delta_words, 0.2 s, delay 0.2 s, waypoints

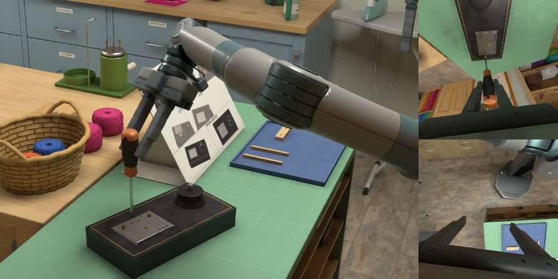R 596 548 1866, 0 100 0, -56 0 -83, 128. L -133 608 1246, -42 75 -50, 77 0 -64, 33. Base. Camera 843, 1 42 91, 100 -3 0

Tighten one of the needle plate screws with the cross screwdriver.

R right 0 tipaway 0 L left 2 down 7 near 2 tipaway 0 close 32 B500500500
